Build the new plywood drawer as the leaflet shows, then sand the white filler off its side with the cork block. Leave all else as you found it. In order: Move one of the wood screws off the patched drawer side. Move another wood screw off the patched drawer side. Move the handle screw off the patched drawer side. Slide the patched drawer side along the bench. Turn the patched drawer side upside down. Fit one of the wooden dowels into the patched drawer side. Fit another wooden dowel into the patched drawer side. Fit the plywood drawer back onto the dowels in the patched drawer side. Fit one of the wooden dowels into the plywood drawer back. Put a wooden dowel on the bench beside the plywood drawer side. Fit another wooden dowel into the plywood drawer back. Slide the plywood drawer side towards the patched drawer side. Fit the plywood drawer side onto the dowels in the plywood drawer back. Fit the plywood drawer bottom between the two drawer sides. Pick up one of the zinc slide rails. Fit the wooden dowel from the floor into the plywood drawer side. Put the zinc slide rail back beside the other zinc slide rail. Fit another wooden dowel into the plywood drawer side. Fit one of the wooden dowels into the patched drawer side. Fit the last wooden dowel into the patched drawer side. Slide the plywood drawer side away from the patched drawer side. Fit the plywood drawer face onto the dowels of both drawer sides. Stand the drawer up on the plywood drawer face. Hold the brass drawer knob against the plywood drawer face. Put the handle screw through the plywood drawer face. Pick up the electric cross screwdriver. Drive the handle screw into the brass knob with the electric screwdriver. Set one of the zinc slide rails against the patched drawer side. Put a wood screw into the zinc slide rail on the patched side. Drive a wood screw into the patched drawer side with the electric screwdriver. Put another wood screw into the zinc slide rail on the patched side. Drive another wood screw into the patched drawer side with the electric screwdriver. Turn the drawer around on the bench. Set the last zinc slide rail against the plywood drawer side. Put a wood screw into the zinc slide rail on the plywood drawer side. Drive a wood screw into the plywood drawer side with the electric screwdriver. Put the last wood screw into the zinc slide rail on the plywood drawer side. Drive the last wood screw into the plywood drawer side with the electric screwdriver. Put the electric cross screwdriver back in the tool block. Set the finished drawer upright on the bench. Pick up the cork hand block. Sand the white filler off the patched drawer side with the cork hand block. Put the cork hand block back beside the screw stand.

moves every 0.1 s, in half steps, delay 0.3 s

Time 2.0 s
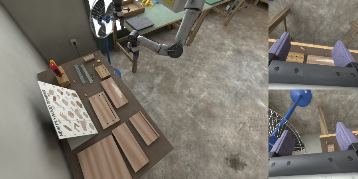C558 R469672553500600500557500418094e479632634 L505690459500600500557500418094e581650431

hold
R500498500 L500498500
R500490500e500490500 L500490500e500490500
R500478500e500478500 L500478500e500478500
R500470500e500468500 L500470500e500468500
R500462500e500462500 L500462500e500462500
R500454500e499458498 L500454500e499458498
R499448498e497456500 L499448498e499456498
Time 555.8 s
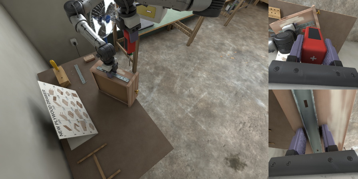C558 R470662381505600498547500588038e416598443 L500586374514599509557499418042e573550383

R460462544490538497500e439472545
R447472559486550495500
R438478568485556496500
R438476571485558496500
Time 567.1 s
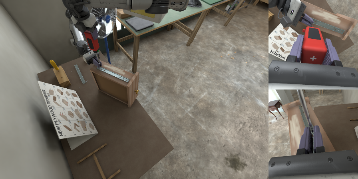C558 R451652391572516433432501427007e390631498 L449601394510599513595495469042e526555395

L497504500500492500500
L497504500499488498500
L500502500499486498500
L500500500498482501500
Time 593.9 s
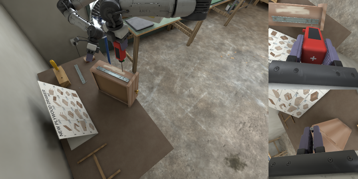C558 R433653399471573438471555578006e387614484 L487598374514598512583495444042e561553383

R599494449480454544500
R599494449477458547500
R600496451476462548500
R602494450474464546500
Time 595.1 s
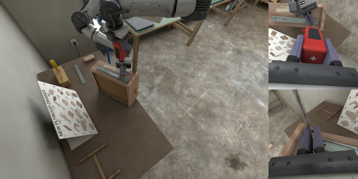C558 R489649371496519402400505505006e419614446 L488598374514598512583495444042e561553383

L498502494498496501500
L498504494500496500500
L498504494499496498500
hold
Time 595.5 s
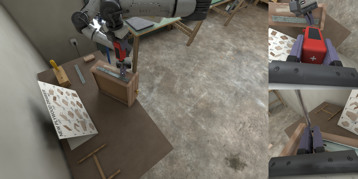C558 R489649371496519402400505505006e419615446 L487598374514598512583495444042e561553383

L499500498500498500500
L500498500
hold
hold
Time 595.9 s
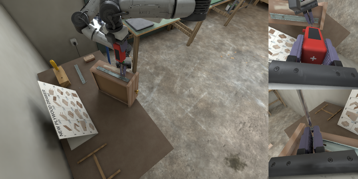C558 R489649371496519402400505505006e419615446 L487599373514598512584494446042e561554383

L498498501
L498500504
hold
hold
R500500500
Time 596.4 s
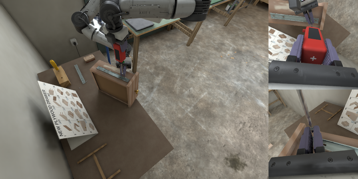C558 R489649371496519402400505505006e419615446 L487599373514598512585495447042e561554382

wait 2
L500500500500496500500
L500502500500492500500
L500502500500490500500e501494502
L500502500500488500500
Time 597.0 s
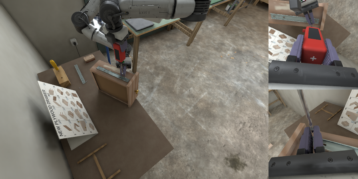C558 R489650371496519402400505505006e419615446 L487599373514598512585495447042e561554382

L500502500498488501500
L500502500500490500500
L500500497500494500500
hold
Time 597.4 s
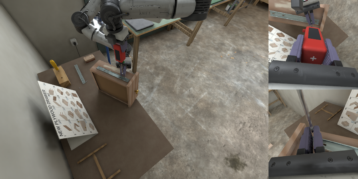C558 R489650371496519402400505505006e419614446 L487600373512598513589495454042e561553383

hold
L500500500
R500498500500500500513
hold
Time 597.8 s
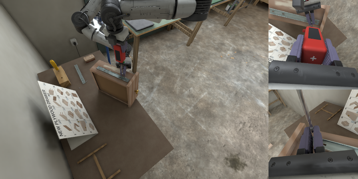C558 R489650371496519402400505505006e419615446 L487601373512598514590495458042e562554382

hold
hold
hold
hold
hold
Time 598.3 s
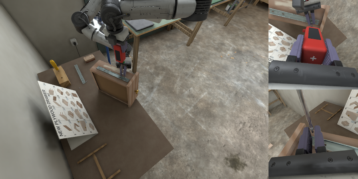C558 R489649371496519402400505505014e419614446 L487601373512598513590495458042e562554382

hold
R500506517500500500520
R502512533 L500500500
R502516540 L501510502
R502514536 L502522503
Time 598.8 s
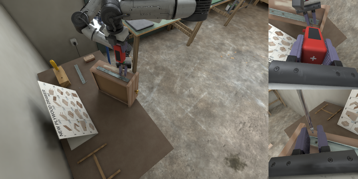C558 R489649371496519402400505505019e419614446 L487601373512598513590495457042e562554382

R501508522 L502530503498500501500
L502530503
R500500500 L503522500
L502516499
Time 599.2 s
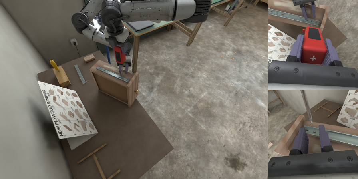C558 R490652379496519402400505505031e418617448 L487603374512598513590495458042e562555382

L500508500
L500502500
hold
hold
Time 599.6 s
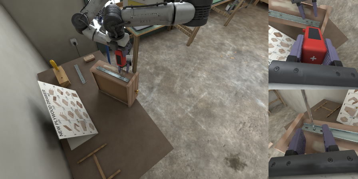C558 R490653380496519402400505505039e417618449 L488609374511599513590495458042e563558381

L499500498
L499504498
L499506498
L500506497
L502504499
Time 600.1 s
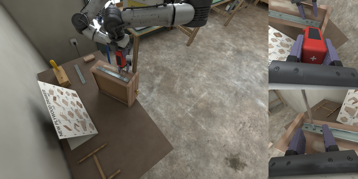C558 R490653380496519402400505505039e417618449 L488610374511599513590495458042e563558381

hold
hold
hold
L497498500
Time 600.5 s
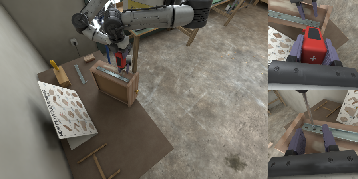C558 R490653380496519402400505505039e417618449 L488611374511599513590495458042e563559381

L497500500
L499504498
L500506497
L502506499
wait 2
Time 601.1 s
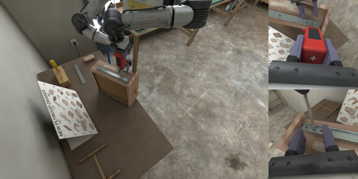C558 R490653380496519402400505505039e418618449 L487612374511599513590495458042e563559381

L501500502
L500494503e497492502
Le498488504
L499494498
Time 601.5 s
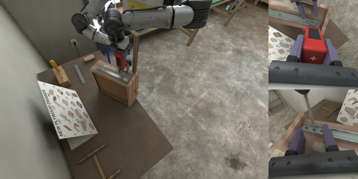C558 R490653380496519402400505505039e418618449 L488612373511599512590495458042e563559380

hold
hold
L500498500
L502500499
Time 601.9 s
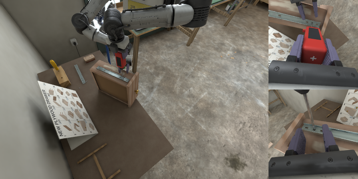C558 R490653380496519402400505505039e417618449 L488612374511599513590495458042e563558381

hold
L500500500
L500500500
hold
hold
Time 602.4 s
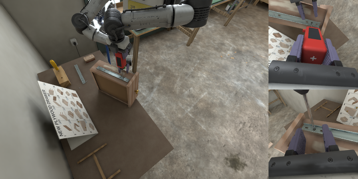C558 R490653380496519402400505505039e417618449 L488612373511599513590495458042e563558381

hold
L500500500500516500500
L500502497502532499500
L500502497502544499500
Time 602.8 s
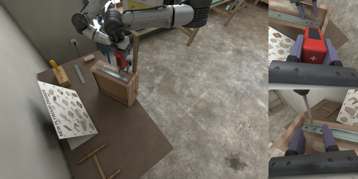C558 R490653380496519402400505505039e417618449 L488612374511599513590495458042e563559381

L500500497502548499500
L502500499502532499500
L502500499500512500500
hold
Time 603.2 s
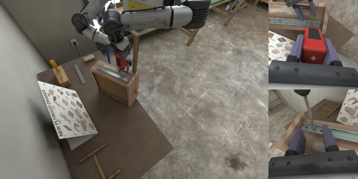C558 R490653380496519402400505505039e417618449 L488612373514598511580495440042e562560381

L500500500
L500500500500504500500
L500500500502528499500e494494502
L502500499502552499500
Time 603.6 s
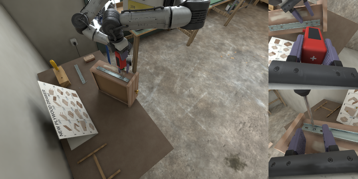C558 R490653380496519402400505505039e417618449 L488613373516598509570495429042e561560380

L500500497504562499500
L500500497504560499500
L499500498502538499500
L500500500500514500500
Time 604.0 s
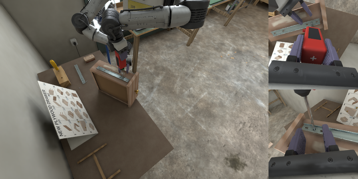C558 R490653380496519402400505505039e417618449 L488613373518598506555495417042e561560381

hold
hold
L500500500502516499500
R500500500 L500500500502528499500
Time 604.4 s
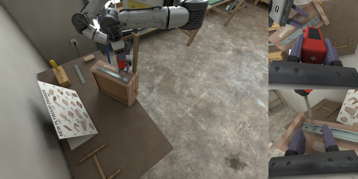C558 R490653380496519402400505505039e418618449 L488612372520598502529496404042e560561381

L501500502502522499500
hold
hold
hold
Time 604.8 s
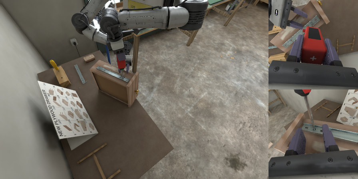C558 R490653380496519402400505505039e418618449 L488612372521598500519496402042e560561380

L500500500503526500500e498496501
L500500500504550499500
L498500501502538499500
L498500501502514499500
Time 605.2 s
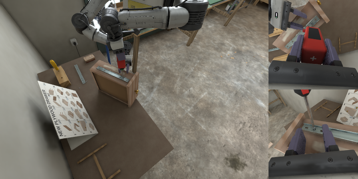C558 R490653380496519402400505505039e418618449 L489612372521598500515497401042e560561380

L500500500
hold
L500500500500502500500
L500500500502522499500
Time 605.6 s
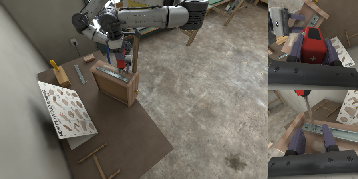C558 R490653380496519402400505505039e418618449 L488612372521598496491498400042e560561381

L500500497503544498500
L500500497504558499500e504498499
L500500497504560499500
L499500498502538499500
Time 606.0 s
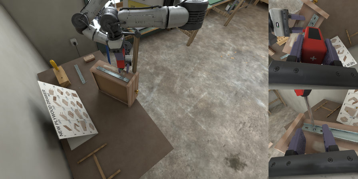C558 R490653380496519402400505505039e417618449 L488612372521598495484498401042e560561380

hold
L500500500500502500500
hold
hold
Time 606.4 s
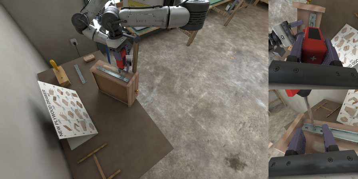C558 R490653380496519402400505505039e418618449 L488612372518598490449500414042e561561380

L500500497
hold
hold
L502498499
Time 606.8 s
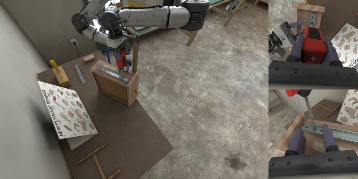C558 R490653380496519402400505505039e418618449 L488612372518598489448500415042e561561380

hold
hold
L500500497500512500500
L500500497502522499500
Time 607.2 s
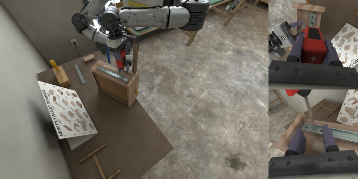C558 R490653380496519402400505505039e418618449 L488612371518598490448501415042e561561380

hold
hold
L500500500500502500500
hold
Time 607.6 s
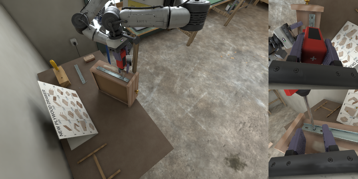C558 R490653380496519402400505505039e418618449 L488612371517598489441501419042e562562380

L502500499499500498500
L502500499499504498500
L499500498500530497500
L498500497502554499500
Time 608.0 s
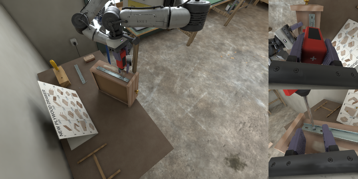C558 R490653380496519402400505505039e418618449 L488612371517598489439501421042e562562380

L498500497502542499500
L499500498499516498500
hold
hold
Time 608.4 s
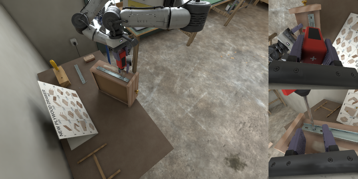C558 R490653380496519402400505505039e418618449 L488612371515598486424502434042e563562380

L498500497500536500500e507498500
L496500495502564499500
L498500497502548499500
L499500498500518500500
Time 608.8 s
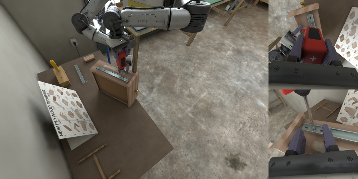C558 R490653380496519402400505505039e418618449 L488612371514598486420503440042e563563380

hold
hold
L500500497497512500500
L502500496499522498500
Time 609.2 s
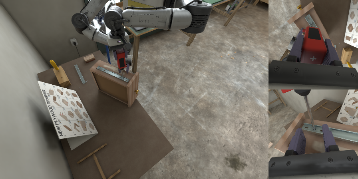C558 R490653380496519402400505505039e418618449 L487612370510598484405504468042e564563379

L502500496500516500500
L502500496497506500500
hold
hold
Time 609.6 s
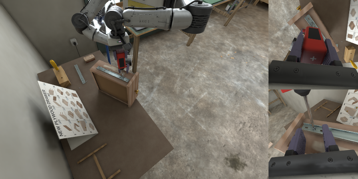C558 R490653380496519402400505505039e418618449 L487613370509598483403504475042e565563379

L500500500
L497502502
L497504502
L500506500e498496501
